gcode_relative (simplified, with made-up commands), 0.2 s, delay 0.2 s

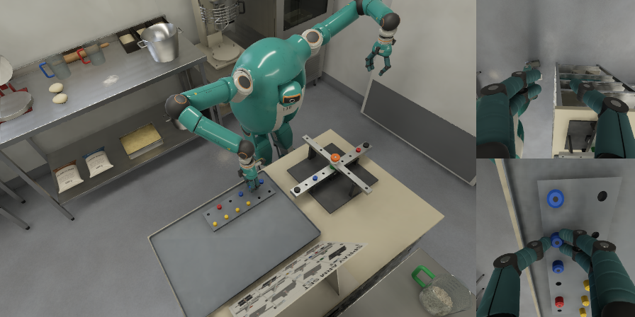R 304 -442 34, 3 -1 -100, 99 -13 3, 10, tips 0 -14 145, 12 13 146, -12 12 146. L 340 369 221, 1 0 -100, 99 -14 1, 40, tips 0 29 146, 12 -29 146, -12 -28 146. Base. Camera 892 -880 1099, -53 36 -76, 65 75 -10

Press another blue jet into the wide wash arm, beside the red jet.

T1 G91 G1 X11.8 Y22.9 Z27.3 A0.0 B0.0 C0.0 S0.0
T1 M100 (thumb) 0.0 -1.1 0.5
T1 M100 (index) 0.0 1.0 0.5
T1 M100 (middle) 0.0 1.2 0.4
T2 G91 G1 X0.0 Y0.0 Z0.0 A0.0 B0.0 C0.0 S40.3
